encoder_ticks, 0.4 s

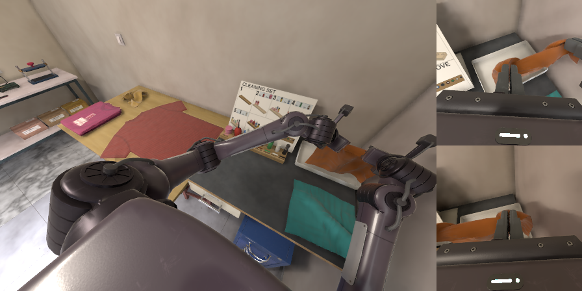R joints 24 -2 -8 99 20 -60 -10, 708 -199 242, 88 -5 -47, -6 -100 0, 3. L joints 52 10 -44 83 -36 -55 -115, 694 -58 239, 75 -33 -57, -40 -91 0, 2. Torso joints 814. Base. Head 38 48. Camera 119 47 643, 52 41 -75, 62 -79 0
2319,2028,1952,3173,2271,1366,1936,3,2638,2166,1546,2989,1634,1426,738,2,814,0,0,2048,2483,2596

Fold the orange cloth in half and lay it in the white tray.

2296,2015,1954,3115,2253,1446,1955,3,2648,2180,1491,2900,1717,1518,694,3,814,0,0,2048,2482,2596
